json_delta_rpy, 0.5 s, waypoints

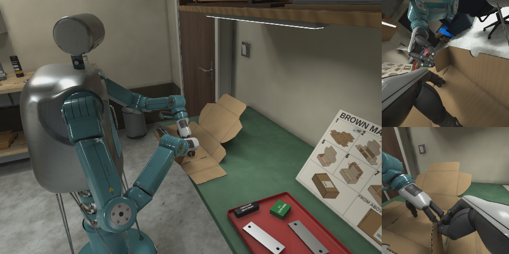R 407 -108 917, -5 69 -72, 100 7 0, 0, tips 14 39 124, 22 48 125, 4 49 125. L 442 -16 864, 9 -2 -100, 1 100 -2, 96, tips 12 11 123, 21 -105 125, 3 -106 125. Base. Camera 143 -991 1496, 28 84 -46, 94 -34 -5

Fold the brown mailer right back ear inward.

{"right": {"position": {"x": 54.6, "y": -76.1, "z": -9.0}, "rotation": {"roll": 14.9, "pitch": 2.1, "yaw": 12.7}, "thumb": {"thumb_x": 0.3, "thumb_y": 3.4, "thumb_z": -0.9}, "index": {"index_x": 0.3, "index_y": 1.7, "index_z": -0.1}, "middle": {"middle_x": 0.0, "middle_y": -0.4, "middle_z": -0.2}}, "left": {"position": {"x": -1.9, "y": 1.7, "z": -8.7}, "rotation": {"roll": 1.1, "pitch": 0.4, "yaw": 0.0}, "thumb": {"thumb_x": 2.7, "thumb_y": -0.1, "thumb_z": 0.3}, "index": {"index_x": 0.3, "index_y": -0.1, "index_z": 0.1}, "middle": {"middle_x": 0.5, "middle_y": 0.8, "middle_z": 0.4}}, "base": {"forward": 0.0, "left": 0.1, "turn_left": 0.0}}
